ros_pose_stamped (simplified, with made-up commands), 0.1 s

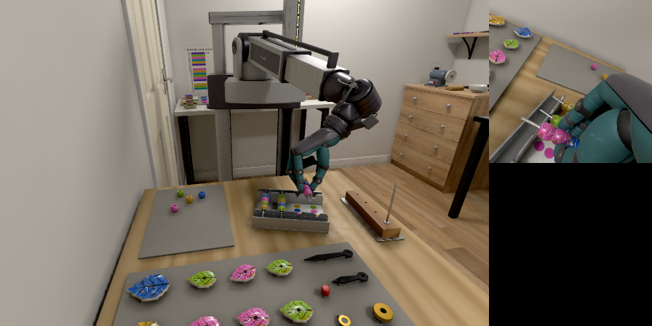R 723 110 86, 27 -6 -96, 1 -100 7, 12, tips 15 34 122, 23 61 123, 6 60 123, -8 28 65, -17 31 57. Camera 1247 -14 372, -92 -3 -40, -2 100 -2
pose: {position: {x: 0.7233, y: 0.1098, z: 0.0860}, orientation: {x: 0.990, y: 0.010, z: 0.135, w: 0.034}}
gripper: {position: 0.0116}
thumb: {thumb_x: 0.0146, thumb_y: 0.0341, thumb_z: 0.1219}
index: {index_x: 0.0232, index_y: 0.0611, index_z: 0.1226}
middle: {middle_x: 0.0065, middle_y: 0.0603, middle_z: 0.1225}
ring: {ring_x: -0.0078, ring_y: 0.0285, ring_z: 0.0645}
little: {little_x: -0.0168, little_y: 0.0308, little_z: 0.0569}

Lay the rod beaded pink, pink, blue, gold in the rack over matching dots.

pose: {position: {x: 0.7221, y: 0.1029, z: 0.0770}, orientation: {x: 0.988, y: -0.032, z: 0.152, w: 0.019}}
gripper: {position: 0.0000}
thumb: {thumb_x: 0.0159, thumb_y: 0.0449, thumb_z: 0.1180}
index: {index_x: 0.0224, index_y: 0.0562, index_z: 0.1218}
middle: {middle_x: 0.0062, middle_y: 0.0561, middle_z: 0.1208}
ring: {ring_x: -0.0080, ring_y: 0.0286, ring_z: 0.0627}
little: {little_x: -0.0162, little_y: 0.0309, little_z: 0.0578}
